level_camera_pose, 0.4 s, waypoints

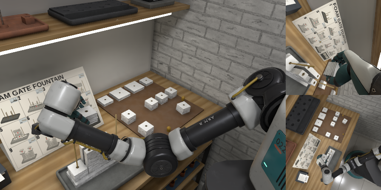R -179 508 597, 40 85 35, -69 3 73, 49, tips 15 14 124, 21 77 125, 4 77 126, -12 77 122, -27 73 109. Base. Camera 1575, 3 56 83, 100 -6 0
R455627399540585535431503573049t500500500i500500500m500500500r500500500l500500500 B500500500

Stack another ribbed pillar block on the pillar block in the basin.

R447626383542583537432501573034t500521497i500488498m500492498r500497500
